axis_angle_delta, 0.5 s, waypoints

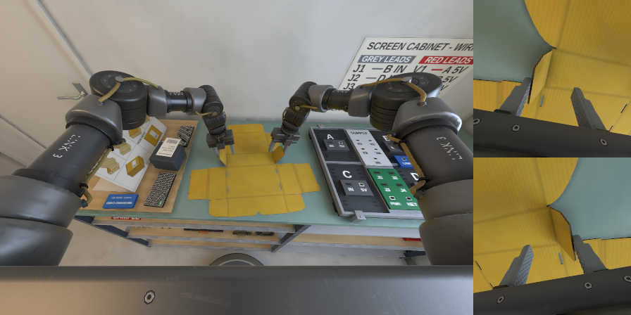R 618 -197 76, -1 15 -99, 7 -99 -15, 61. L 601 52 75, 1 -16 -99, 7 -99 16, 62. Base. Head 0 52. Camera 125 -1 649, 62 0 -79, 0 -100 0

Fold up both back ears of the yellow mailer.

right position: -0.4 4.7 -0.7; rotation: 1.00 0.07 0.00 16.6; gripper: 5.0
left position: 0.3 -4.6 -0.7; rotation: -1.00 -0.06 0.00 16.5; gripper: 5.0
base: 0.0 0.0 0.0
